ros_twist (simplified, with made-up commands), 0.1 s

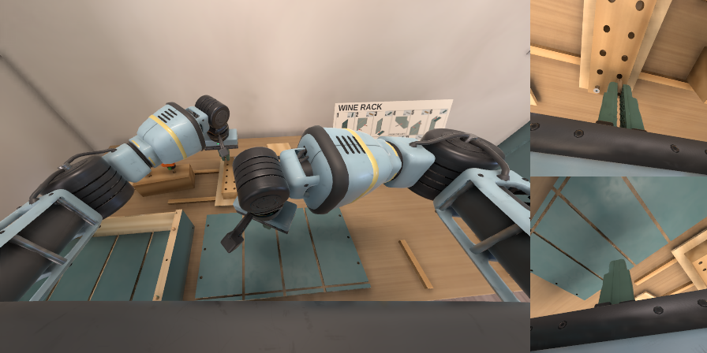R 370 -7 166, 15 -7 -99, 42 91 0, 0. L 668 149 101, 18 2 -98, -10 100 0, 6. Base. Head 0 50. Camera 184 0 564, 64 0 -77, 0 -100 0

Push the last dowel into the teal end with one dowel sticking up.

right_twist: {linear: {x: 0.000, y: 0.000, z: 0.000}, angular: {x: 0.00, y: 0.00, z: 0.00}}
right_gripper: {position: 0.000}
left_twist: {linear: {x: -0.006, y: 0.006, z: 0.204}, angular: {x: 0.00, y: 0.00, z: 0.00}}
left_gripper: {position: 0.000}
cmd_vel: {linear: {x: 0.000, y: 0.000}, angular: {z: 0.00}}
head: {pan: 0.00, tilt: 0.00}
